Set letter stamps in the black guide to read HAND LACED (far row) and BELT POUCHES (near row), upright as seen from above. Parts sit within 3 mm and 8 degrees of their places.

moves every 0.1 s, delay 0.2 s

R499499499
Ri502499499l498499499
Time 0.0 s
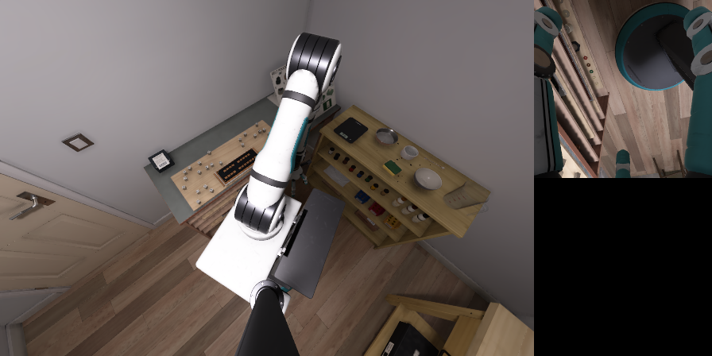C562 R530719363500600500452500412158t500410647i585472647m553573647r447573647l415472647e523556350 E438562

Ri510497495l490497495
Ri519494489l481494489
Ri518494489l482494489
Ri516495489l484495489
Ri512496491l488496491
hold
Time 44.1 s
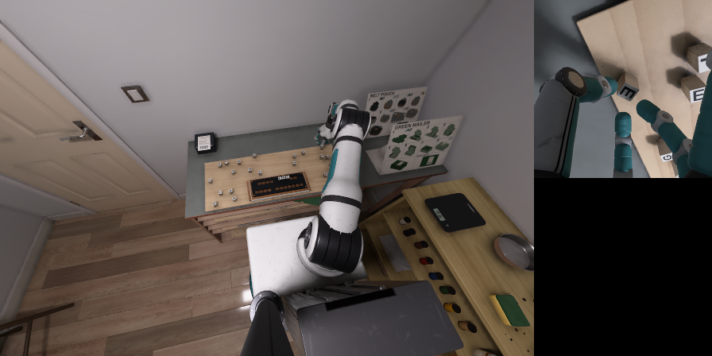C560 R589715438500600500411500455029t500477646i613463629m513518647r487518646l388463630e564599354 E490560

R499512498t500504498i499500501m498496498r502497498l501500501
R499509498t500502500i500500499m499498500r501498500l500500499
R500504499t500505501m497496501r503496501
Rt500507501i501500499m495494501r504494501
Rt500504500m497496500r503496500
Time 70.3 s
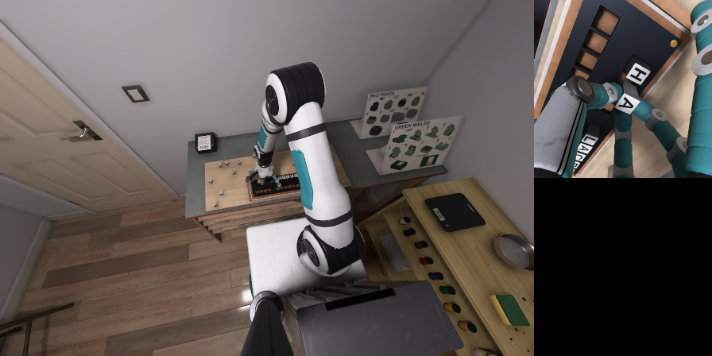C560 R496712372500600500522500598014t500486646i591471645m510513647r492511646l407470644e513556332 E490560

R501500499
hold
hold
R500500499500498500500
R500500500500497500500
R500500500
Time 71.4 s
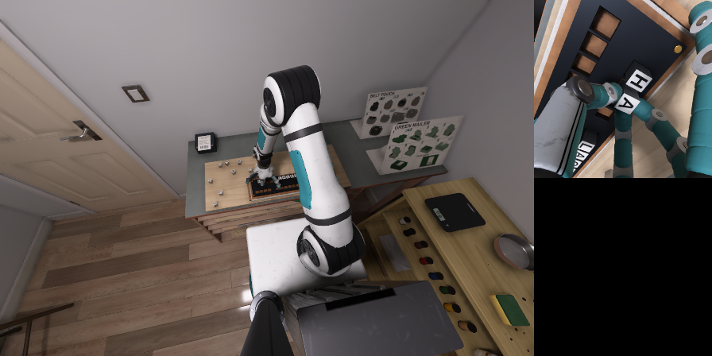C560 R495714372500600500520500598014t500486646i589471645m510513647r492511646l411471645e512558334 E490560

R501502500
Rm494489493r502497498
hold
hold
R502500499
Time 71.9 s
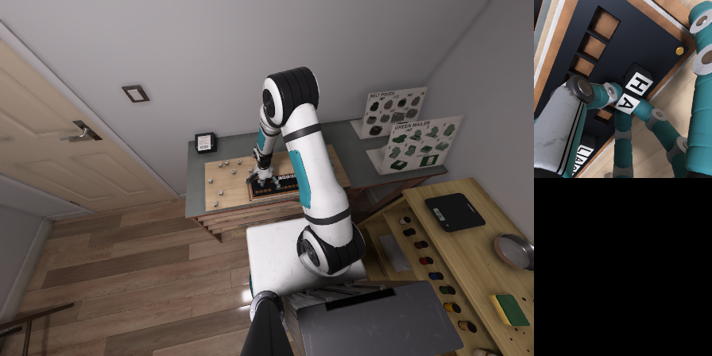C560 R495716372500600500520500598014t500486646i589471645m510513647r492511646l411471645e512560334 E490560

R502502499t500507497m496492496r502498499
R501502499t500502499m498497499r501499500
R501501499t500499500m500501500r500501500
Rr500501500
R501498499m501500499r499501499
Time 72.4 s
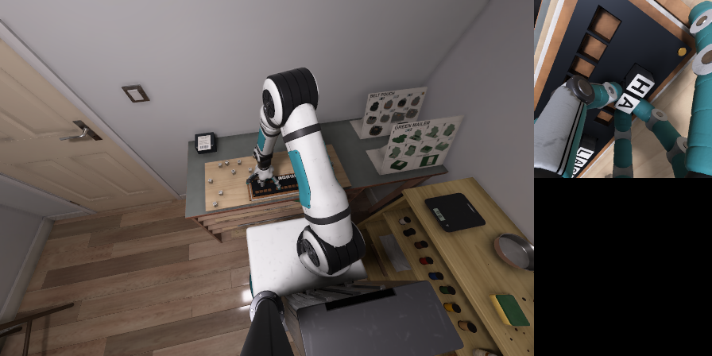C560 R496717372500600500520500598015t500485647i589471645m510514647r492511646l411471645e512560335 E490560

R501495499t500499499m501500499
R501491499t500497500m502502500r498503500
R501485499t500494500i508498496m503505500r496505501l492497496
R502481500i513496492m502504500r496505501l487496493
R507484501500499501500i516495489m501502500r497504501l487496492
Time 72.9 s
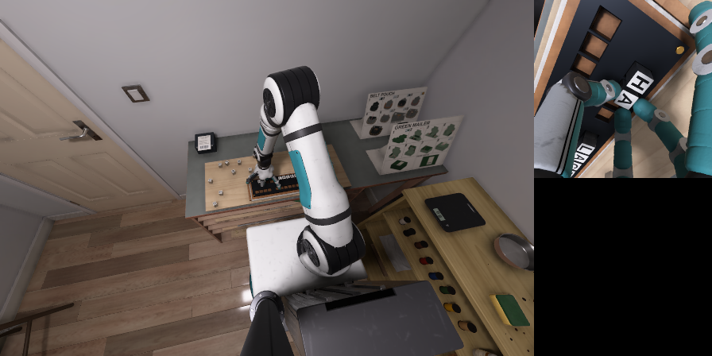C560 R496714372500600500520500598020t500482646i589471645m512516647r490513645l411471645e512559334 E490560

R515490504500497501500i515495489l487496491
R529495508500496500500i511496491l489496492
R541496513500494500500i506498495l492497494
R552498516500492500500i504499497l495498495
R559499517500491500500
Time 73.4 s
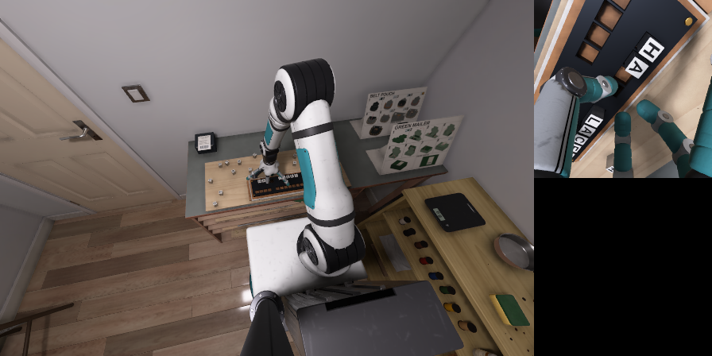C560 R504709374500600500515500599029t500478646i609464632m513519647r487518647l391465633e518554332 E490560

R562499518500491499500l497499497
R562499519500491499500l498499498
R561499519500491499500
R561499518500491500500l496499496
R561499518501491500500l496499496
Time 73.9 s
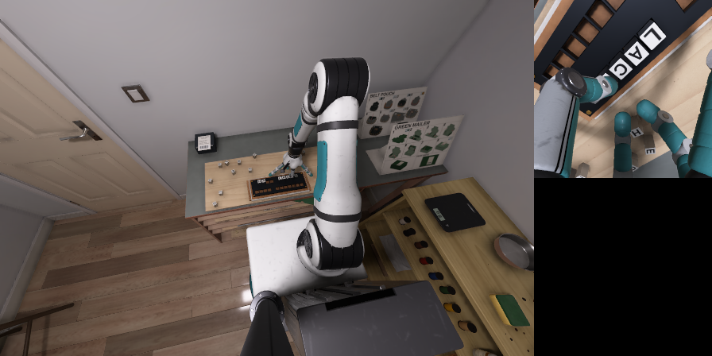C560 R535708384500600499499501600029t500478646i613464629m513519647r487518647l391464632e535555336 E490560

R561500518501491499500
R561500518500491499500l497499498
R561500518500491499500
R561499519500491499500l497499497
R559499518501491499500
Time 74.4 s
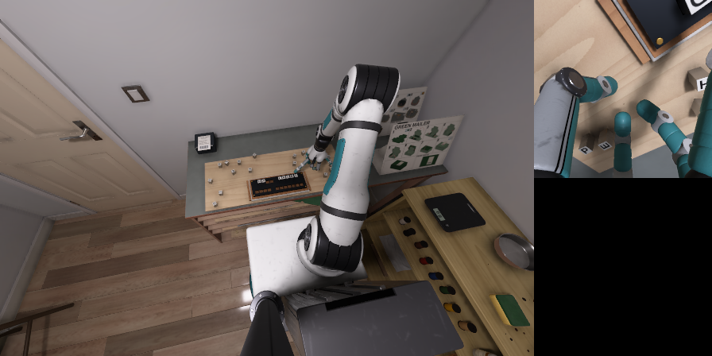C560 R568709394499600500482500598029t500478646i613464630m513519647r487518647l390464631e553560339 E490560

R553501516501492500500
R546505513500493500500
R533510510500495499500
R520514506
R508513502501499499500
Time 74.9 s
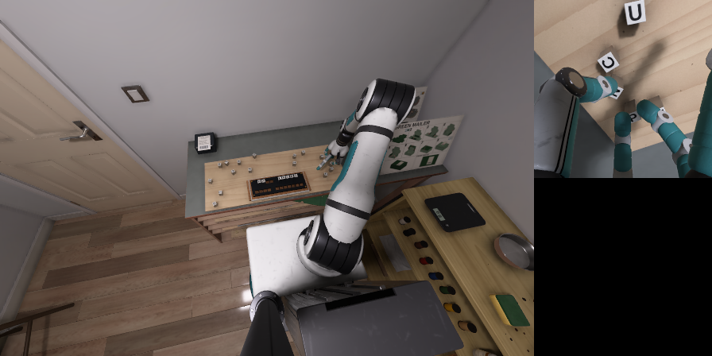C560 R596710403499600500467500595029t500478646i613464630m513519647r487518647l387463629e568570341 E490560

R502509500
R499504499
hold
hold
hold
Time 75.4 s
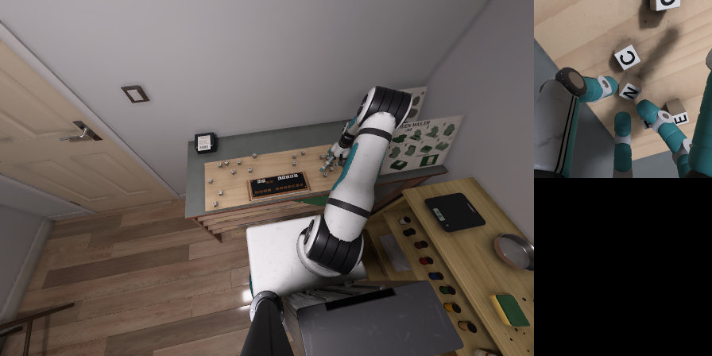C560 R599716404500600500466500594029t500478646i613464630m513519647r487518647l387463629e572576343 E490560

hold
hold
R498498499
hold
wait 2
R499503500
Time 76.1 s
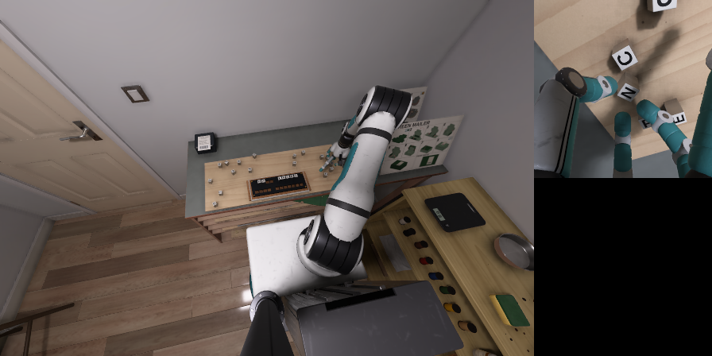C560 R599715404500600500466500594029t500478646i613464630m513519647r487518647l387463629e571575343 E490560

R499507501t500501500m499498500r501499500
R499510501
R499511499t500504498i499500501m498496498r503497498l502501502
R499509499t500502500i500500499m499498500r502498500l499500500
R500504499t500505500m497496500r503497500
R500501499t500507501
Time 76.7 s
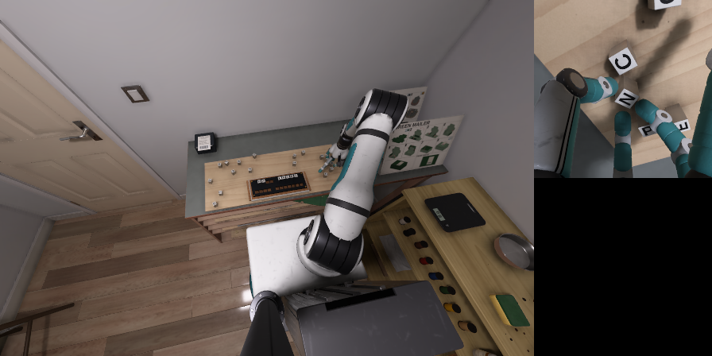C560 R598720404500600500466500594026t500479646i612464630m512517646r488517646l388463629e572579344 E490560

Rt500504500m497496500r502496500
Rt500499500m500499500r502496500
Rr502496500
R500498499t500503499m498497498r501500499
R500494499t500507497i503499498m496495497r502498498l501500501
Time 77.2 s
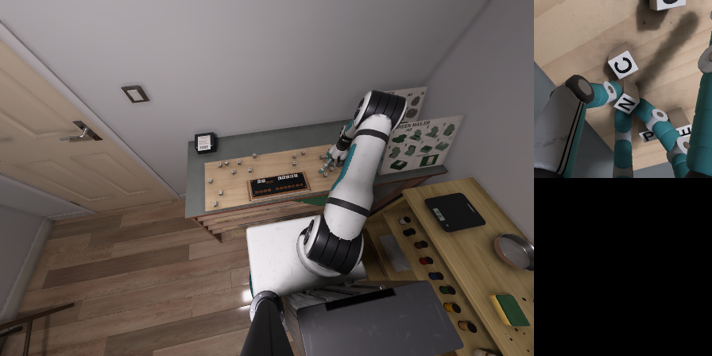C560 R598721404500600500466500594017t500484647i609465633m510514647r491512647l388464630e572580345 E490560

R499485499t500510495i499500501m494492495r503496496l505501504
R498477498t500507497i495501504m496493497r503496498l508502506
R494470497500501500500i494502505m496493496l507502505
R487469495499502500500t500507497i493502505m496492496r503497498l506502505
R474475491500505500500t500508496i495502504m495492495r503496497l506502504
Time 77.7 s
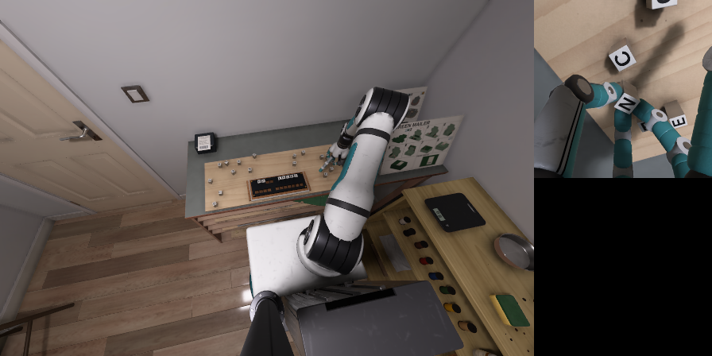C560 R598716404500600500466500594014t500485646i608465634m509514647r492511645l393465634e571576343 E490560

R461485486500507500500t500509495i495502504m494491494r504495496l506502504
R451493483500508500500i495502503r504496497l506502504
R446497482500508500500i498501501m494491495l507502504
R443498480500509501500l507502504
R443499480500510501500i497501502
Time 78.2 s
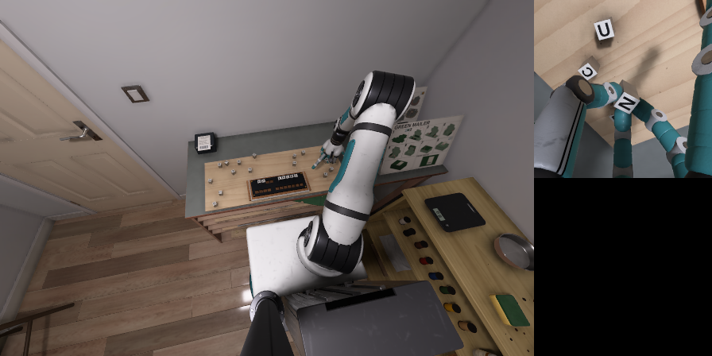C560 R582706399500600500475500597013t500485646i599468640m509513647r492510645l402468640e562563339 E490560

R443499480500510500500i495501503l504502502
R443499480499509500500
R444499480499509501500
R444499480500510501500
R444499481500510501500
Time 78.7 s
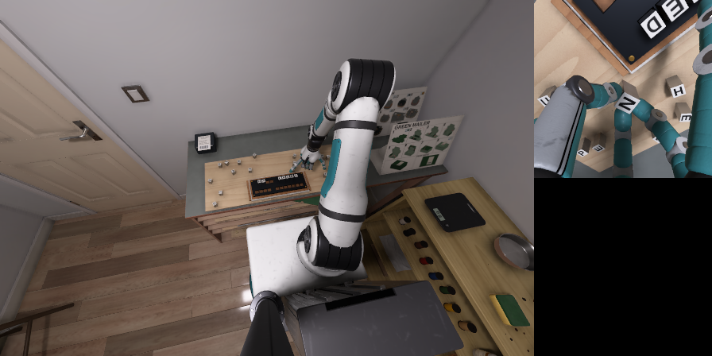C560 R552705389501600500492500600013t500485646i595469643m509513647r493510645l409470644e546556336 E490560

R444499481500509501500
R444499480500509501500
R445499481500509501500
R450500482500509501500
R458502485500508501500t500509495i499501500r504497498l501500500
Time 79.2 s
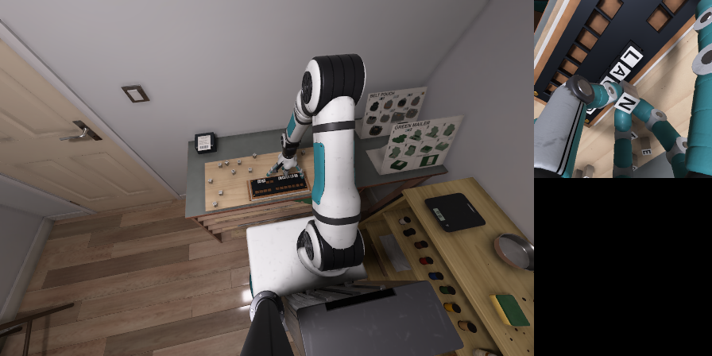C560 R522705379500600500510500600013t500485646i594469643m509513647r493510645l410471645e529552333 E490560

R471505489500505501500
R482508494500503501500
R492512497i497501501m494490494
R499515499
R502513499
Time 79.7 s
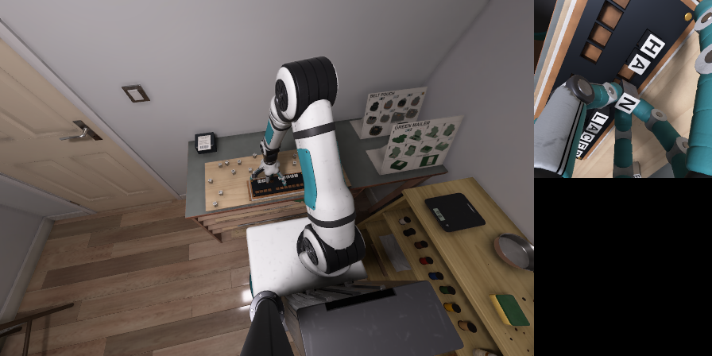C560 R502708373500600500522500598013t500485646i593470644m509514647r493511646l411471645e518553331 E490560

R501508499500500500500
R501503499
hold
hold
hold
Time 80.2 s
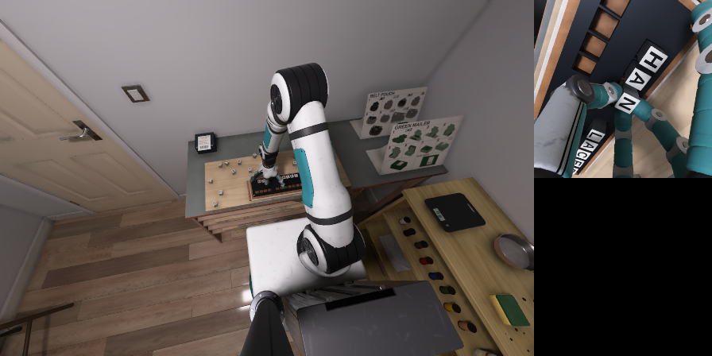C560 R501714373500600500522500598013t500485646i590471644m509513647r493511646l411471645e516557334 E490560

hold
R502499499
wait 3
R501499500500498500500
R501500500500497500500
hold
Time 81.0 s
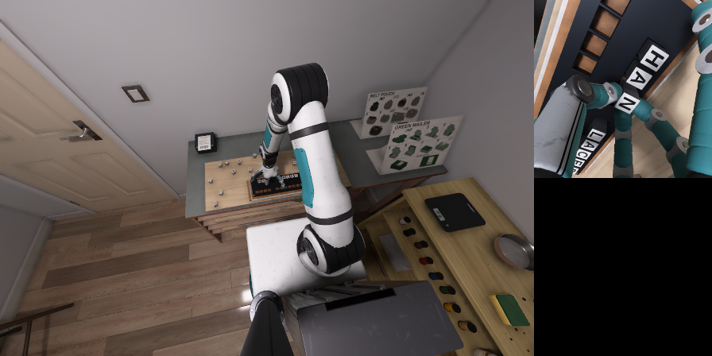C560 R501714373500600500522500598013t500485646i590471644m509513647r493511646l411471645e516557334 E490560

R501500500
R501500500
R501501499
R501502499
R501503499
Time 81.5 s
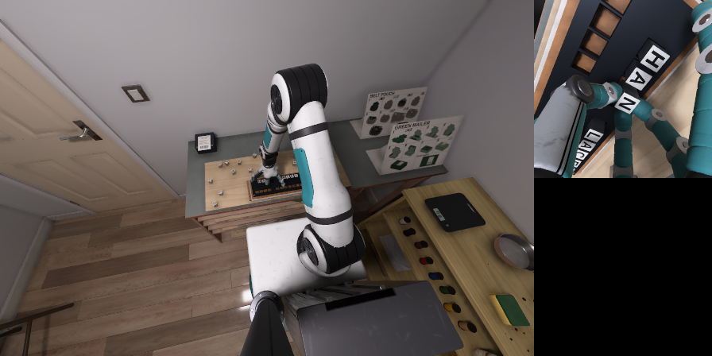C560 R501714373500600500520500598013t500485646i590471644m509513647r493511646l411471645e516558335 E490560

R501502499i499500501m493490493r504498497
hold
hold
hold
R501501499
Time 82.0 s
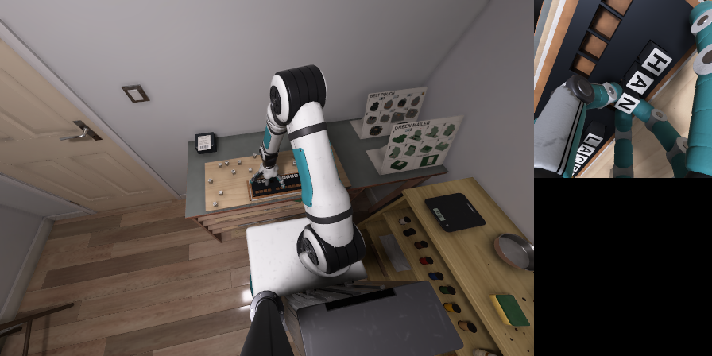C560 R501716373500600500520500598013t500485646i590471645m509513647r493511645l411471645e515559336 E490560

R501502499t500507497m495492496r502498499
R501502500t500502499m498497499r501499500
R501501500t500499500m500501500r500501500
hold
R501498499t500499499m500501499r500501499
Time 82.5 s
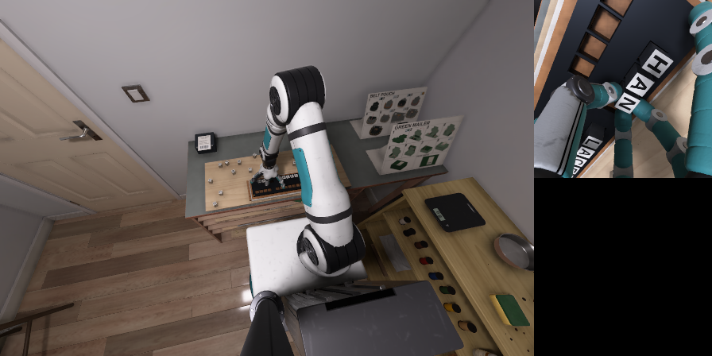C560 R501717373500600500520500598015t500485646i589471645m510514647r492511646l411471645e515560336 E490560

R501495499m501501500r499501500
R501491499t500497500m502502500r498503500
R501485499t500495500i508497496m503503500r496505501l492497496
R500481499i513496492r496505501l487496493
R495484496500503500500t500497500i513496492l487496492
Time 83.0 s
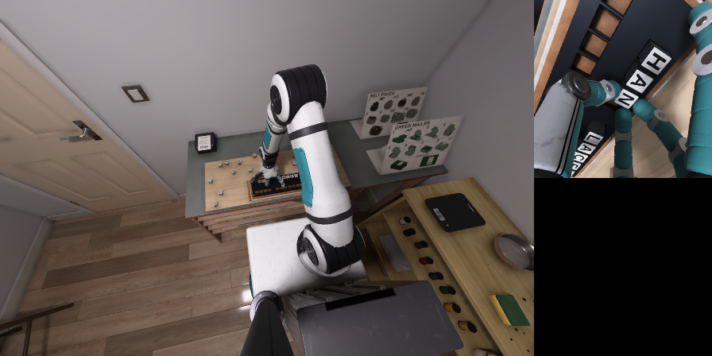C560 R501714373500600500520500598020t500482646i589471645m511516647r491513645l411471645e516559335 E490560

R488490493500507500500i512496491r498502501l487496491
R476495487500512500500i512496491l489496492
R464496481500518500500i509497492l492497494
R454498476500524500500i506498495l495498496
R448499473500527501500
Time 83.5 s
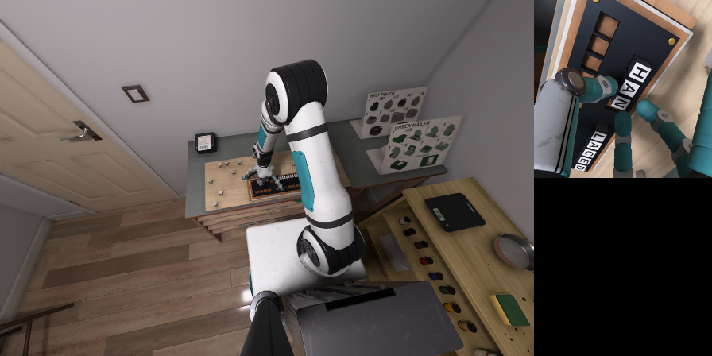C560 R493709369500600500533500595028t500478646i609465633m513518647r487518647l391464632e513554330 E490560

R445499472500528501500i503499497
R445499472500529501500i502499498l499500499
R446499473500529501500
R446499472499529501500l498500498
R445499472499529501500i501500499
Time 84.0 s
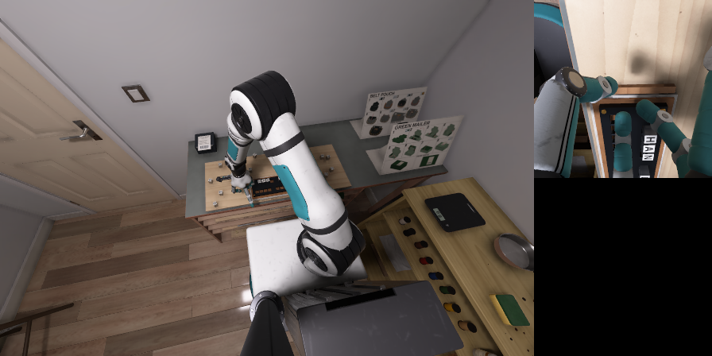C560 R465708355500600501574499567028t500478646i612464630m513518647r487518647l389464631e498555321 E490560

R446499473500528501500
R451501475500525501500l497499497
R459504478500522501500
R471509485500516501500
R483513491500510500500
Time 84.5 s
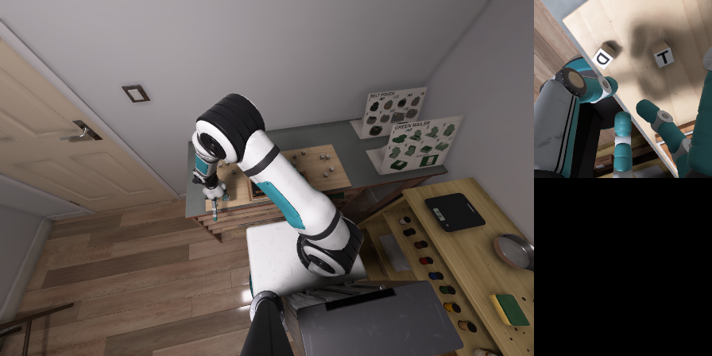C560 R437709342500600500597500524028t500478646i611464631m513518647r487518647l389464631e483559312 E490560

R493513496
R498509498500501501500
R501505499
hold
hold
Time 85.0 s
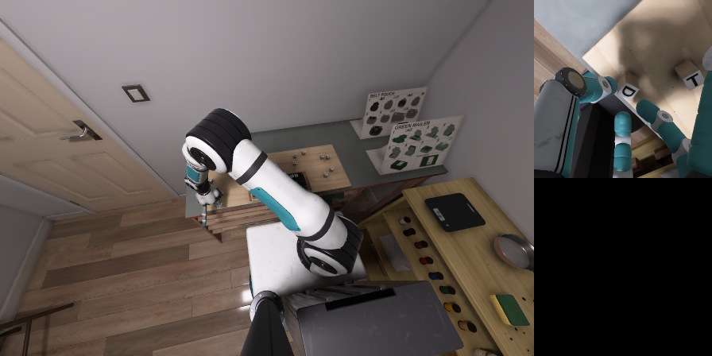C560 R430715339500600500599500511028t500478646i611464631m513518647r487518647l388464630e477566310 E490560

hold
R502502500
R503506500t500501501m499498500r501499500l499499499
R503510500t500500501m499499499
R502511500t500504498i500500499m497496498r502497498l500500499
R501508500t500502500i502499498m499498500r501499500l499500499
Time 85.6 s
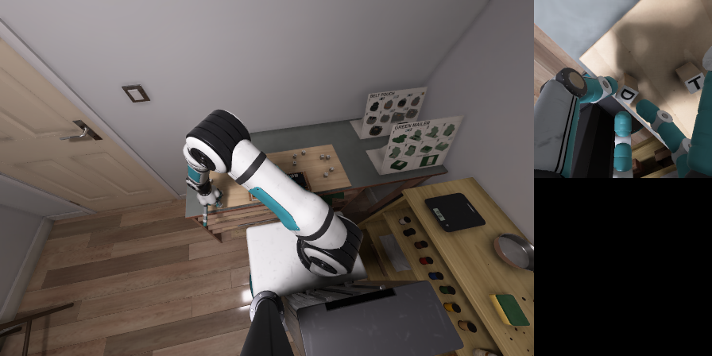C560 R430717339500600500599500511027t500478647i611464631m513518647r487517647l388464630e476567311 E490560

R501504499t500505500m498496500r502497500
Rt500507501i503499497m498497501
Rt500505500m497496500r503496500
R501499499t500500499m499500500r503496500
Rt500499499m500500499r503496500
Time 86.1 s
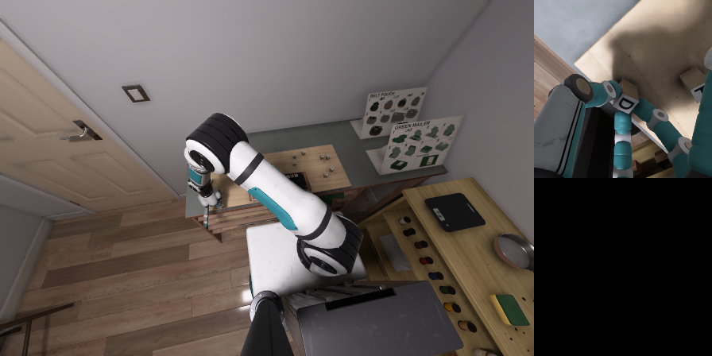C560 R430721339500600500599500511018t500484647i612464630m510514647r490514646l387463629e475570312 E490560

R501498500t500503499m499497499r500499500
R501494500t500508498i501500499m497495498r501498498l503501502
R501485499t500510496i497501502m495493497r502497497l506502505
R502477499t500508496i494502505m495493496l506502505
R506470502500498500500i494502505m495492495r503496497l506502505
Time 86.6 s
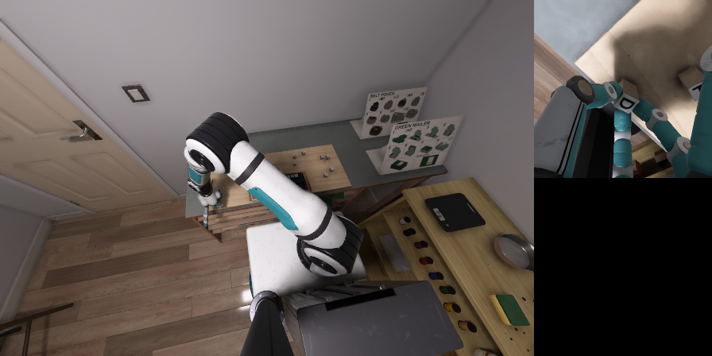C560 R430719339500600500599500511015t500485647i609464632m510514647r491512646l389464631e475569311 E490560

R513469505500495500500t500507496i496501503m495491495l506502505
R524475510500489500500t500508496r504496497l506502505
R536485515500484500500t500510495i498501501m495490495l506502504
R545493520500480500500r505496497l506502504
R550497522500478500500i497501502m494490494l506502504
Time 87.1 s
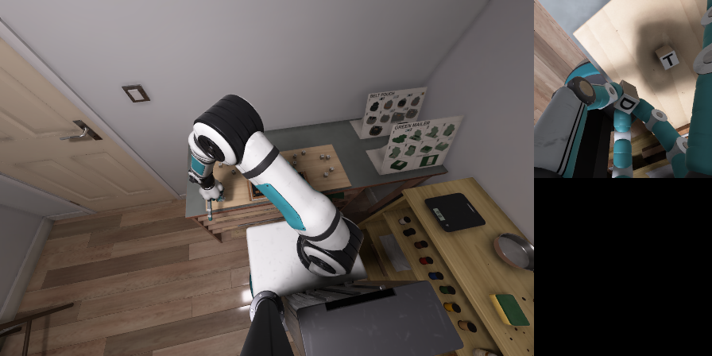C560 R438706342500600500597500522014t500486647i601467639m509514647r492511645l398467638e483559310 E490560

R552499523500476500500i495502503l507502504
R553499523500476499500l506502504
R552499523501476499500
R552499523501476500500i497501501l503501501
R552499523500476500500i497501501l501500500
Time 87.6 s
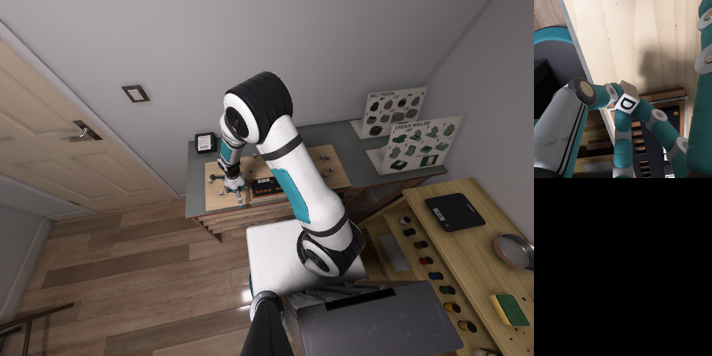C560 R464705354500600500580501560014t500486647i595469642m510514647r492511645l407470643e496553317 E490560

R553499523500476499500i497501501
R552499523500476499500i496501502l502501501
R551499522501476499500
R547500520501478500500
R540502517500481500500
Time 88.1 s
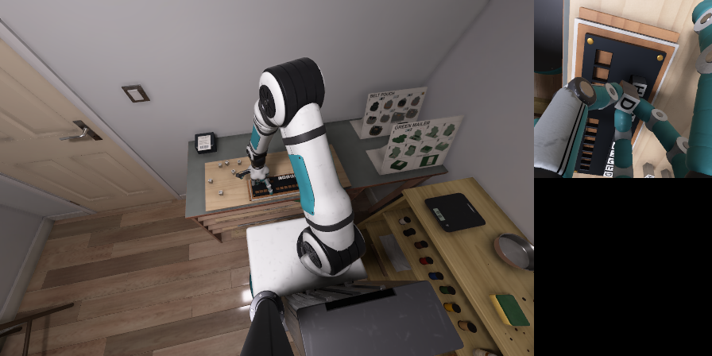C560 R491705367500600499547501588014t500486647i591471644m510514647r492511645l409470645e510551326 E490560

R529505513500487499500
R518508507501492499500
R508512503
R503515500500499500500
R501513499m493489494r504497498
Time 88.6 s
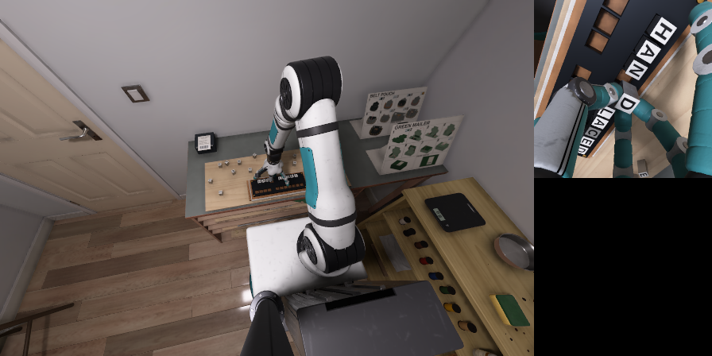C560 R507708374500600500522500597014t500486647i589471645m510514647r492511645l411471645e520553332 E490560

R501508500
R501503499
hold
hold
R500499499500499500500
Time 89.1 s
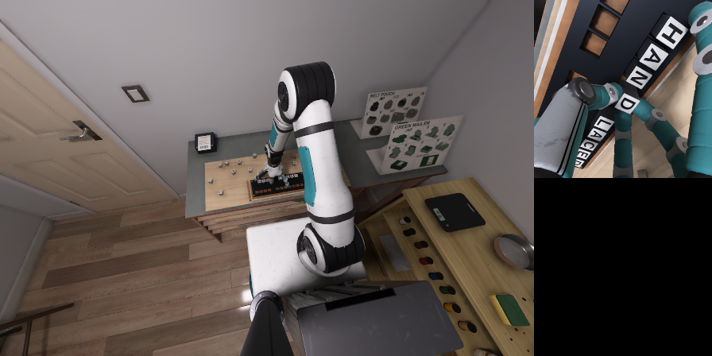C560 R507714374500600500522500598014t500486647i589471645m510514647r492511646l411471645e519557335 E490560

R500500499
R500500499
hold
R501500500
R501501500
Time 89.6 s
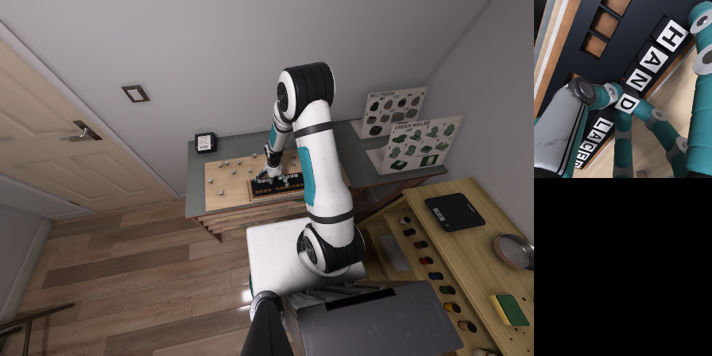C560 R507714374500600500521500598014t500486647i589471645m510514647r492511646l411471645e519557335 E490560

R501502499
R501503499m493488493
R501502499
hold
hold
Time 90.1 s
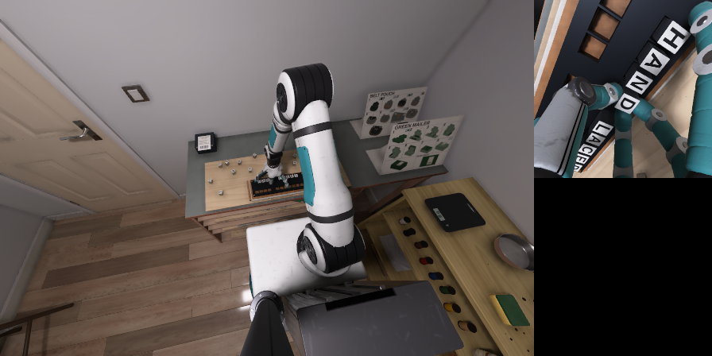C560 R507715374500600500521500598014t500486647i589471645m510514647r492511646l411471645e519558336 E490560

R501501500
R501503500t500507496m494491494r503498498
Rt500502499m498497499r501499500
R501500499t500499500m500501500r500501500
Rm501501500r500501500
R501498499r500501500
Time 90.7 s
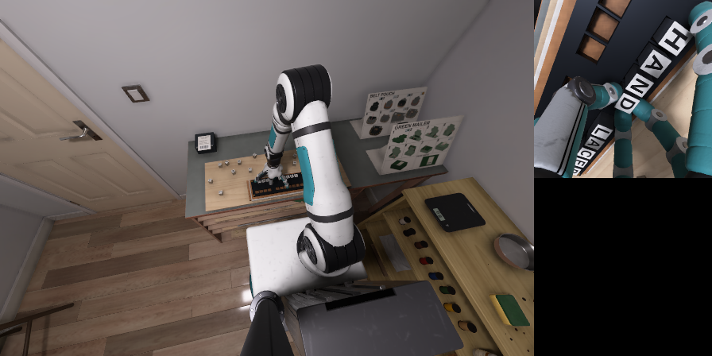C560 R507717374500600500521500598014t500485647i589471645m510514647r492511646l411471645e519560337 E490560

R501495499t500499500m501501500r499501500
R501492499t500497500m502502500r498503500
R501486500t500492499i508497496m504505499r496506500l492497496
R502482500t500494499i513496492m503503499r496506500l487496492
R507484501500504500500i516495490m501502499r497504500l486495491
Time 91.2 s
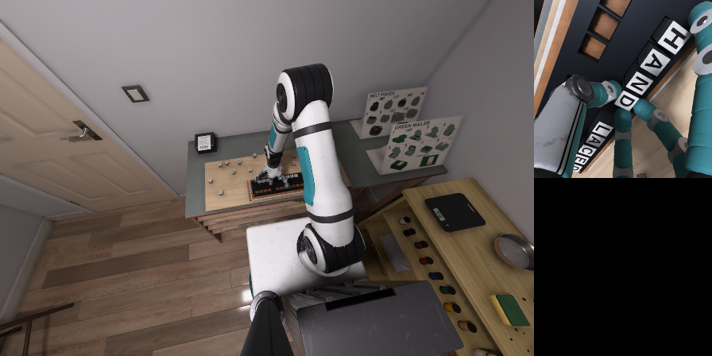C560 R507715374500600500521500598019t500483647i589471645m511516648r491513646l411471645e519558336 E490560

R513490505500509500500i513496491l487496491
R524494511500518500500i511497492l489496492
R535497517500526500500i507498494m500499500l492497493
R544498521500534500500i505498496l495498495
R549499523500538500500
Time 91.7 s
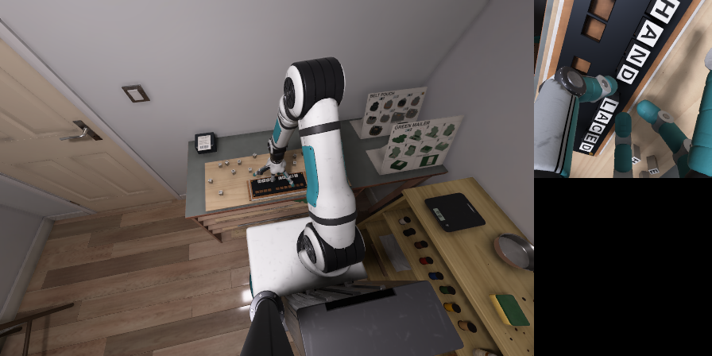C560 R512709377500600500535500594030t500477646i608465634m513519646r487518646l393465634e524554334 E490560

R552499524500539500500i503499497
R552499525500540500500i501499498
R552499525500540499500i501500499
R551499525501539499500
R551500524501539499500
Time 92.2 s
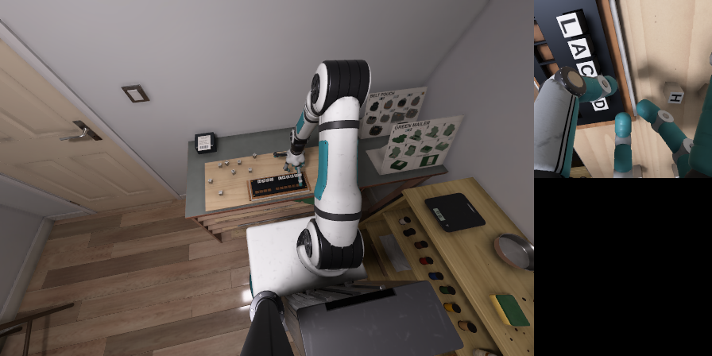C560 R537708389499600499587501550029t500477646i612463630m513518646r487518646l388463629e539557338 E490560

R551499524500540500500
R551499524500540500500
R551499525500539499500
R551499525500539499500
R550500524501539499500
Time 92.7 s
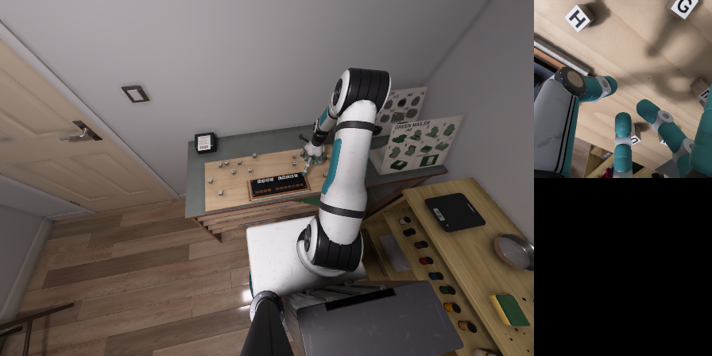C560 R565708402499600500598501479029t500477646i613463629m513518646r487518646l388463629e553564342 E490560

R545502521501536499500
R538505518500531500500
R527510513500522500500
R517513508501513499500
R507512503501506499500
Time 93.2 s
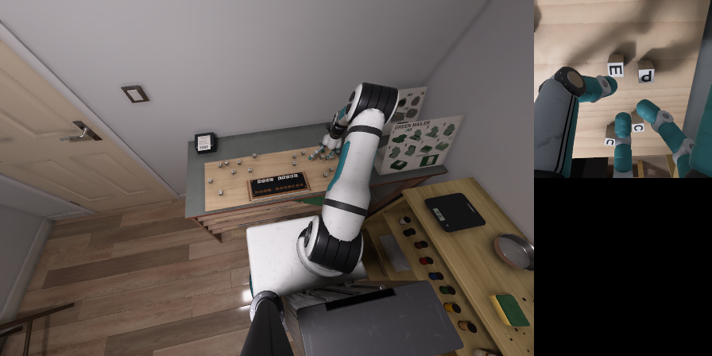C560 R589710414499600499563500422029t500477646i613464629m513518646r487518646l388463629e565576346 E490560

R501509500
R499505499
hold
hold
hold
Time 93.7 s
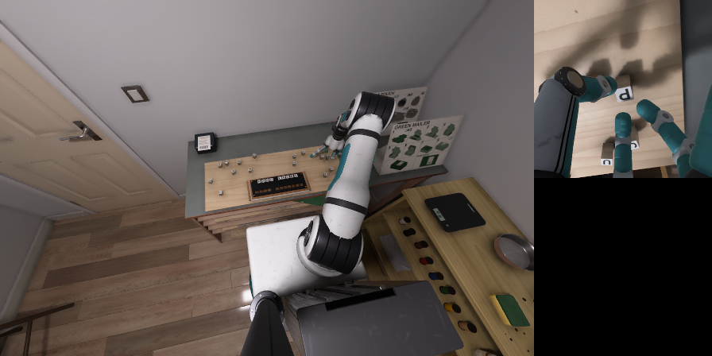C560 R594716417500600500552500415029t500477646i613464629m513518646r487518646l388463629e568582348 E490560

hold
hold
R498498499
hold
R499499499
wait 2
